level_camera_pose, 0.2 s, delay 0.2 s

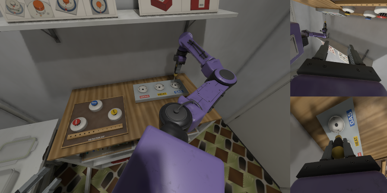R 248 432 651, -1 100 0, -2 0 -100, 30. L -344 454 10, 46 6 89, -89 0 46, 60. Base. Head -62 49. Camera 647, 0 76 66, 100 0 0
R562608413499600500498500400030 L414613253546506589411500546060 B500500500 E500500

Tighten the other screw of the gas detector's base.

R562608413500600500584500445020 L414613252
